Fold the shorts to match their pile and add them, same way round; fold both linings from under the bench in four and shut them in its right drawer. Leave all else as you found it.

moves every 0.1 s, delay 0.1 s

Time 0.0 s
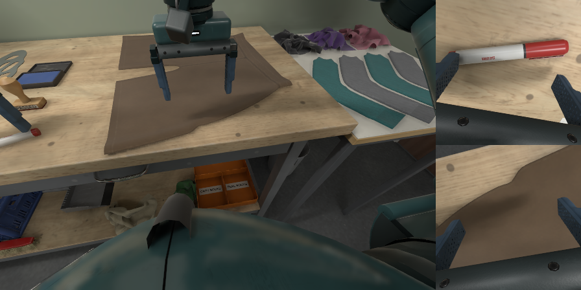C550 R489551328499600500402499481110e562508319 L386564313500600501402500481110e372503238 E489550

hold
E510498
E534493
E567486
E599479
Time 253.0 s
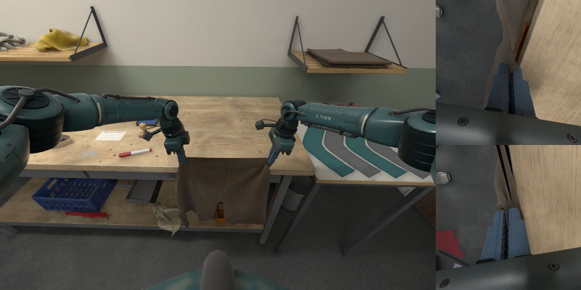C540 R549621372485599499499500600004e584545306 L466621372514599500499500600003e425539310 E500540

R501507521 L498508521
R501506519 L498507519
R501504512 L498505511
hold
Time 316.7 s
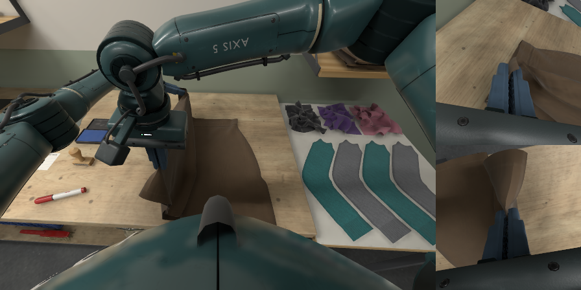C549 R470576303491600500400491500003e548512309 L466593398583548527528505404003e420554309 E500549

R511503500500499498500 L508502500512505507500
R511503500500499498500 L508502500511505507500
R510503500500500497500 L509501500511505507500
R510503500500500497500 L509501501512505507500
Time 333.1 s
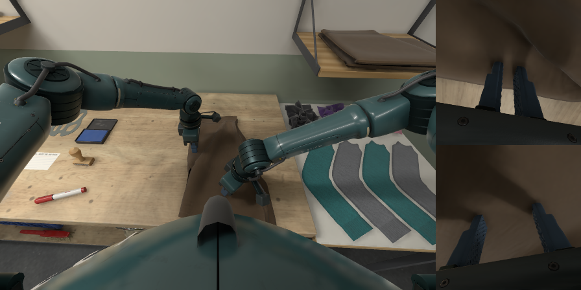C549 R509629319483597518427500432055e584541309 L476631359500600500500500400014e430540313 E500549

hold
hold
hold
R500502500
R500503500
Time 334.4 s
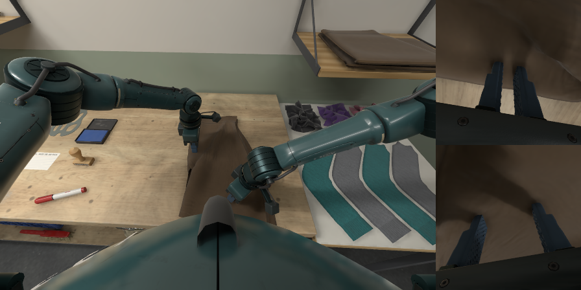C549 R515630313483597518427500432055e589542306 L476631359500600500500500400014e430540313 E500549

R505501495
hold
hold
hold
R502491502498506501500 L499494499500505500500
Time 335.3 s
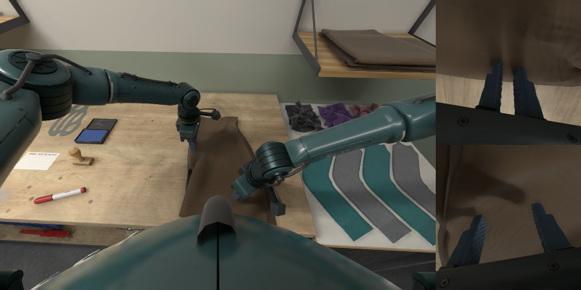C549 R518622313484597518416496445055e595537303 L475624358500600500486500401014e426535312 E500549

R505493506497514500500e501494500 L499492497500517500500e497492499
R505496507496514499500 L499496496499518500500e497496499
R505496506497514499500 L498495496499518500500
R505496506497514499500 L498495496500518500500
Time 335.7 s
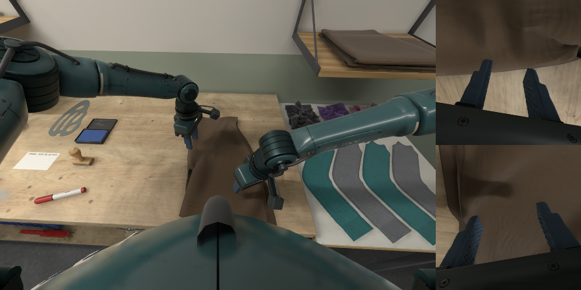C549 R520618315487598516407494465065e596535302 L475620357500600500462500408047e424532312 E500549

R506497506497514499500 L498495496500518500500
R505497506497514499500 L499496496500518500500
R505496506497513499500 L499496496500518500500
R505496506497513499500 L499496496500519500500
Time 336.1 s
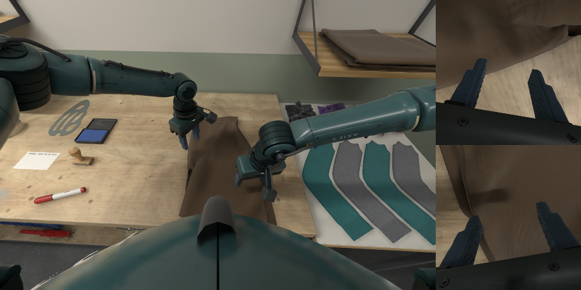C549 R523617317492599514401494485065e596535302 L474617355500600500438500422050e422531311 E500549

R505496506497514499500 L498496496499518500500
R505496506497514499500 L499496495499518500500e498494499
R505497506497514499500 L499496495500518500500e498493499
R506497505496513499500 L499495496500518500500e495497498
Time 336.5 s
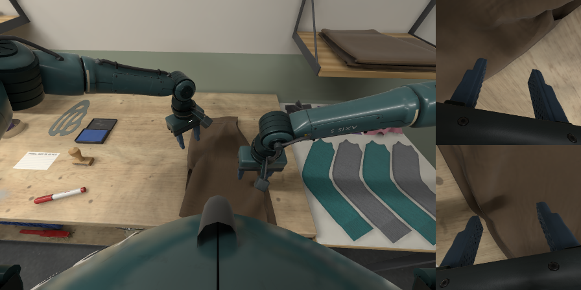C549 R525615320496599510400495506065e596535302 L474616353500600500418500442050e420529311 E500549

R505496506496513499500 L498496496500518500500e494499498
R505496506497514499500 L498495496500518500500
R505496506497514499500 L499495496499518500500
R505496505497514500500 L499496495499518500500
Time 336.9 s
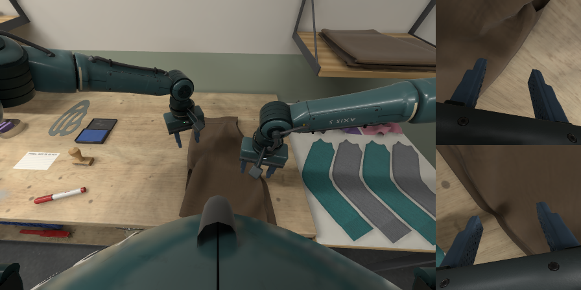C549 R527613322498600505404497527065e596534302 L473614351500600500406500467050e418529310 E500549

R505496506497514499500 L498496495500518500500
R505496506497513499500 L498495496500519500500
R504496506497513499515 L499496496500519500530
R503499505498513499500e498498501 L500499496500518500500
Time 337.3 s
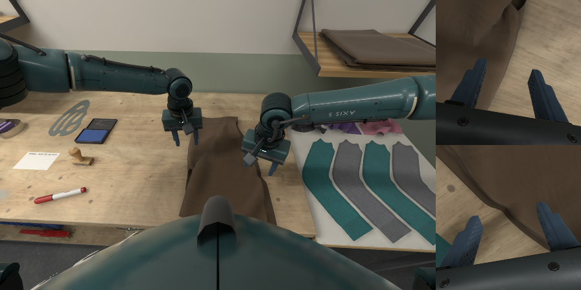C549 R529611325500600501411500546065e597534302 L472612349500600500400500495050e416529309 E500549

R500502505500513500500e497498502 L501501495499518500500e500500500
R499502505501513500500 L502502495499518500500e500500500
R499502505500512500500 L503502495500519500500
R499502505500512500500 L502502495500519500500
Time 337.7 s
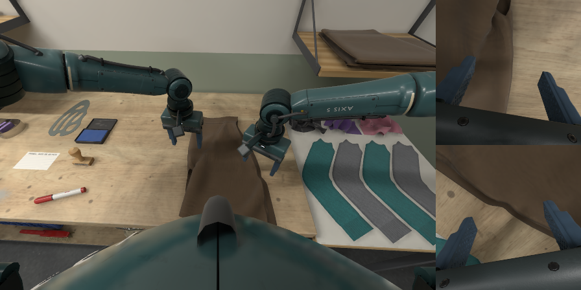C549 R529612327500600500422500563080e595534303 L473612347500600500403500522080e415529309 E500549

R498502505500512500500 L502502496500518500500
R498502505500512500500 L502503496500518500500e500501500
R499502505500513500500 L502503495500519500500e500500500
R500502505500513500500 L502502495499519500500
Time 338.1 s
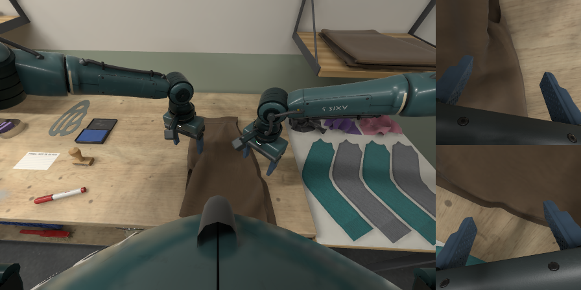C549 R529613329500600500435500576080e594534303 L474613345500600500413500549080e415529309 E500549

R499503505500512500500 L502502495499518500500
R499503505500512500500 L502502495500518500500
R499502506501512500500 L502502495500519500500
R499502506501512500500 L502502496500519500500e500500500
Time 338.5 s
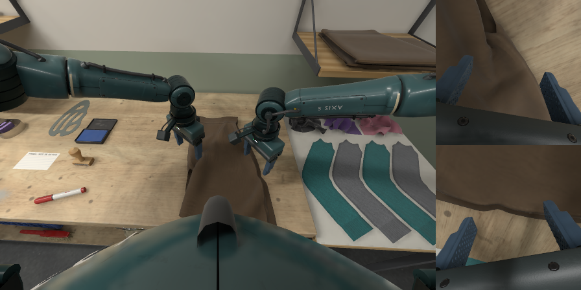C549 R529614332500600499451501587080e593536304 L475614343500600500430500572080e415531309 E500549

R499502505500513500500 L502502496500519500500e500500500
R499502505500513500500 L502502495500518500500e500500500
R499502505500512500500 L502502495499518499500
R499502505500512500500 L502502496499519499500
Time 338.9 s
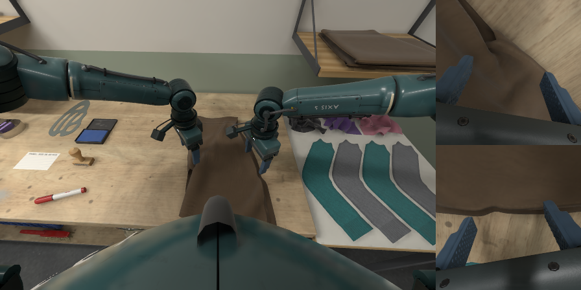C549 R528615334500600500468500595080e592536305 L475615341500600500453500588080e415531309 E500549

R499502505500512500500 L502502495500519500500
R499502505500512500500 L502502495500518500500
R499502505500513500500 L502502495500518500500e503499501
R498502505500513500500 L502502495500519500500
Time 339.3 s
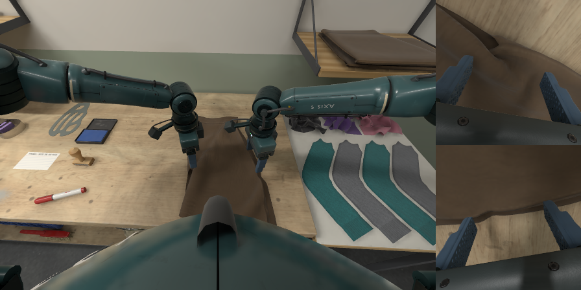C549 R528616336500600499486501599080e591537305 L476616339500600500480500598080e415532309 E500549

R499502505500511500500 L502502496500518500500
R499501503501507500500 L501501498500511500500
hold
hold
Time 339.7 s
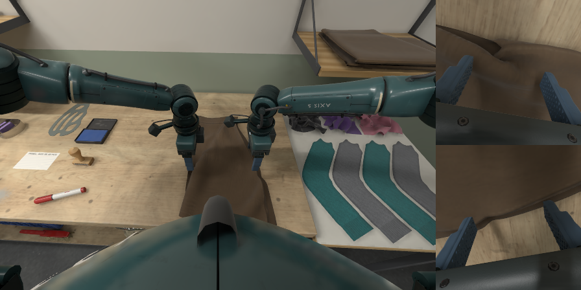C549 R527616338500600500500500600080e590538306 L477616338500600500501500600080e415531309 E500549

hold
hold
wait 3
R500507499500501500500 L502508502500502500500
R499515498500503500500 L504517503500503500500
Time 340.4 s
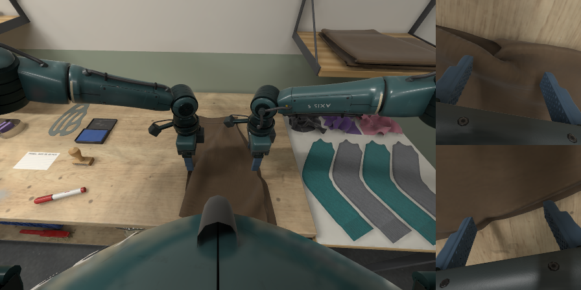C549 R527617338500600500501500600080e590538306 L477617338500600500501500600080e415532309 E500549

R499520498499504500500e495508502 L504521504500504500500
R499519499500504500500e495507502 L504519505500504500500
R498519498500504500500e495507502 L504519505500504500500
R498518498500504500500e497508501 L503519504500503500500
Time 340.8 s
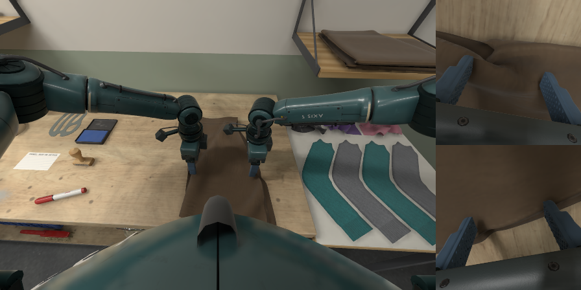C549 R526626337500600500507500600080e588542307 L479626340500600499507501600080e419538311 E500549

R499512499e499506500 L502513503500502500500
R500507500 L501508500
R500505500 L500505500
R500505499 L500505500
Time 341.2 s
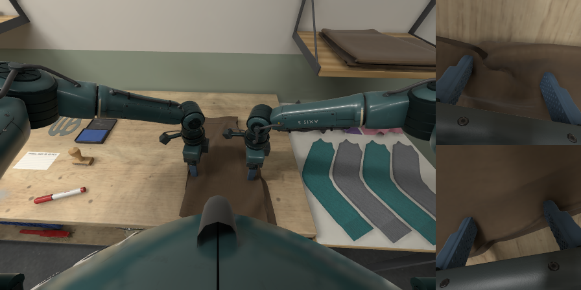C549 R526629337500600500509500600080e587544307 L480630341500600499509501600080e421540311 E500549

L500504500
R500502500
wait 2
R500502500500500500492 L500503500500500500490
R500502500500500500490 L500504500500500500490
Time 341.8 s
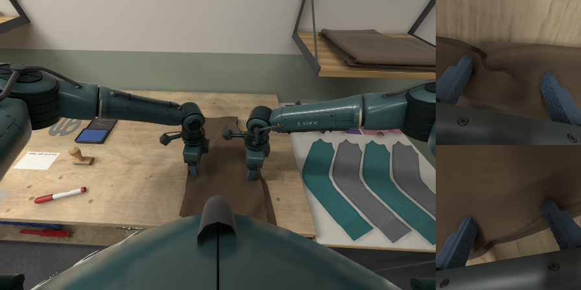C549 R526630337500600500509500600080e587544307 L480631341500600500509500600080e421541311 E500549

R500502500500500500490 L499504500500500500490
L499504499499500500493
R500502500500500500497
hold
